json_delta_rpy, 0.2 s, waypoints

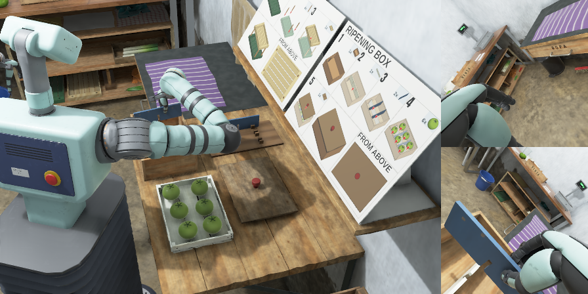R 497 -157 158, 1 0 -100, 81 59 1, 1, tips 15 34 103, 18 48 103, 4 47 102. L 396 364 257, 0 -1 -100, -100 -9 0, 81, tips 12 8 104, 18 -87 105, 3 -87 106. Base. Camera -846 -709 1149, 75 19 -63, 24 -97 0

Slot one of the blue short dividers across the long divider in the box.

{"right": {"position": {"x": 0.0, "y": -3.0, "z": -9.4}, "rotation": {"roll": -0.7, "pitch": -0.8, "yaw": -0.6}, "grip": 0.00, "thumb": {"thumb_x": 0.7, "thumb_y": 13.5, "thumb_z": -6.0}, "index": {"index_x": -0.6, "index_y": -7.4, "index_z": -3.0}, "middle": {"middle_x": -0.1, "middle_y": -5.6, "middle_z": -2.7}}, "left": {"position": {"x": 0.0, "y": 0.1, "z": 0.0}, "index": {"index_x": -0.1, "index_y": 0.0, "index_z": 0.1}, "middle": {"middle_x": 0.0, "middle_y": -0.1, "middle_z": 0.0}}}
